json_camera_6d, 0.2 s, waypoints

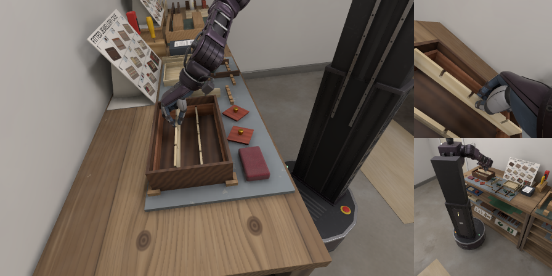R -87 -47 603, 4 76 65, -100 9 -4, 1, tips 12 32 105, 20 46 106, 5 46 105, -8 35 49, -18 34 44. Base. Camera 1319, -7 -73 -68
{"arm": {"position": [-0.087, -0.047, 0.603], "rotation": [0.085, 0.642, -0.762, -0.996, 0.085, -0.039], "gripper": 0.001, "thumb": [0.012, 0.032, 0.105], "index": [0.020, 0.046, 0.106], "middle": [0.005, 0.046, 0.105], "ring": [-0.008, 0.035, 0.049], "little": [-0.018, 0.034, 0.044]}, "base": [0.000, 0.000, 0.000]}

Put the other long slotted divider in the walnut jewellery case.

{"arm": {"position": [-0.089, -0.044, 0.604], "rotation": [0.102, 0.622, -0.776, -0.994, 0.095, -0.054], "gripper": 0.000, "thumb": [0.013, 0.041, 0.102], "index": [0.019, 0.041, 0.105], "middle": [0.005, 0.041, 0.104], "ring": [-0.009, 0.035, 0.049], "little": [-0.017, 0.034, 0.044]}, "base": [0.000, 0.000, 0.000]}
